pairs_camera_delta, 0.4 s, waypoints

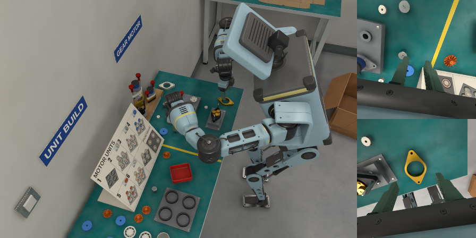R 273 -149 1756, 15 64 75, 45 -73 52, 75. L -11 37 1594, 5 61 79, -33 76 -56, 31. Base. Camera 1395, -4 -61 -79

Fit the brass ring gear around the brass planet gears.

R: position x=+0 y=+0 z=+0 | L: position x=-4 y=+7 z=+4 rotation rx=+0.0 ry=-0.3 rz=+0.2 grip=+3 | base forward=+0 left=+0 turn_left=+0.0
